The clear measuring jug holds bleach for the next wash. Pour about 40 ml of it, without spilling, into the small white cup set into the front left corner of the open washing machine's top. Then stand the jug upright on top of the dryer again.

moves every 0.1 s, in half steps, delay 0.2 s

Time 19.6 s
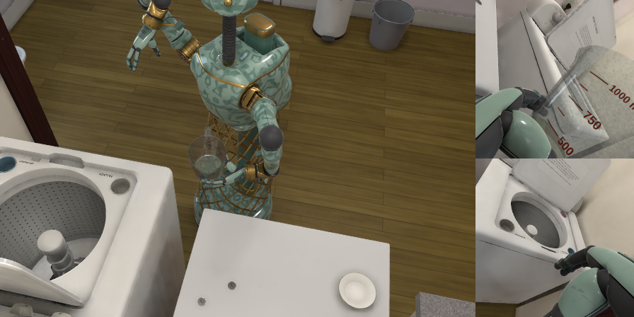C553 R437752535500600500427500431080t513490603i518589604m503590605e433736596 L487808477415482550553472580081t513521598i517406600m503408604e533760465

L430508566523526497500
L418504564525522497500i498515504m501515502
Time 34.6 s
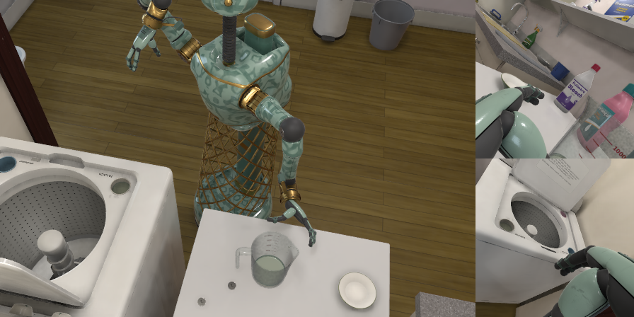C553 R436752535500600500427500431080t513490603i518589604m503590605e433737596 L548806412447502415415500553081t513531588i517390590m503389590e549756471

hold
hold
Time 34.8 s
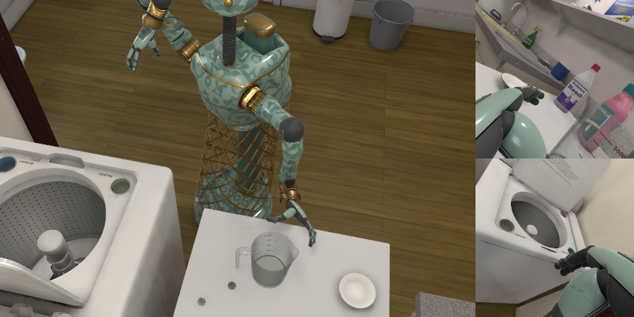C553 R436752535500600500427500431080t513490603i518589604m503590605e433737596 L548806412447502415415500553081t513531588i517390590m503389590e549756471

hold
hold
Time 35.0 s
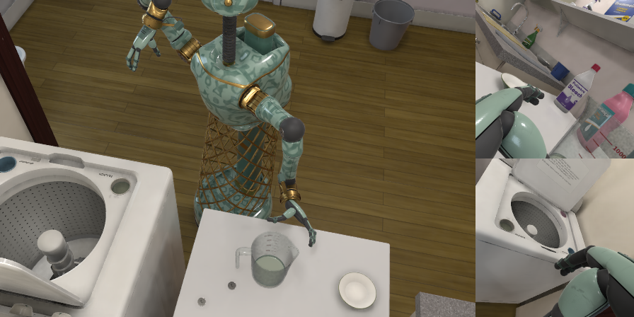C553 R436752535500600500427500431080t513490603i518589604m503590605e433737596 L548806412447502415415500553081t513531588i517390590m503389590e549756471

hold
hold
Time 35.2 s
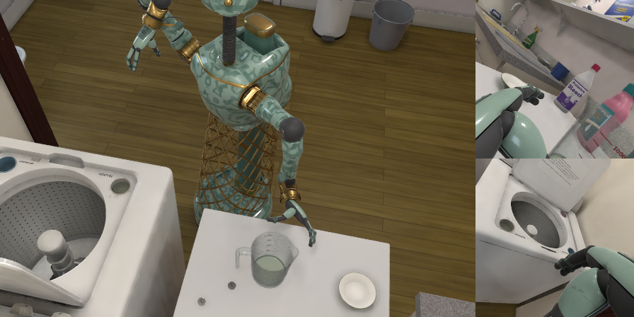C553 R436752535500600500427500431080t513490603i518589604m503590605e433737596 L548806412447502415415500553081t513531588i517390590m503389590e549756471

done
